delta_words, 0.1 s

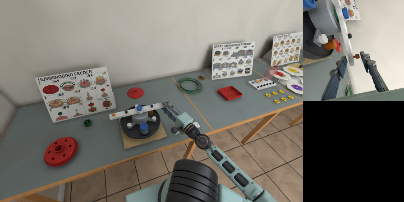R 80 565 519, -56 3 83, -1 -100 3, 46. Base. Camera 727, 0 71 70, 100 0 0

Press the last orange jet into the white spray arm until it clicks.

R left 5 down 1 away 9 tipaway 0 B500500500
